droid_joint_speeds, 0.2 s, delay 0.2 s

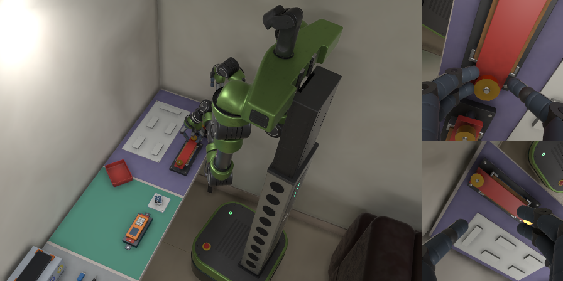R joints 3 -11 138 -20 -86 -151, 424 -277 1018, 12 1 -99, -79 60 -9, 58, tips 0 -39 145, 12 37 146, -12 37 146. L joints -49 2 100 -39 -91 -108, 399 -47 872, 0 0 -100, 89 45 0, 36, tips 0 27 145, 12 -24 146, -12 -29 147. Torso joints 689. Base. Camera -317 1097 2445, 31 -57 -76, -84 -54 7

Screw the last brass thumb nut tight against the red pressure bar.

[-0.01, 0.00, 0.01, -0.01, 0.00, 0.00, 0.54, 0.000, 0.000, 0.000, 0.000, 0.000, 0.000, 0.000, 0.000, 0.000, 0.00, -0.01, 0.01, 0.00, 0.00, 0.00, 0.73, 0.000, 0.000, 0.000, 0.000, 0.000, 0.000, 0.000, -0.017, 0.005, 0.000, 0.001, -0.002, 0.00]
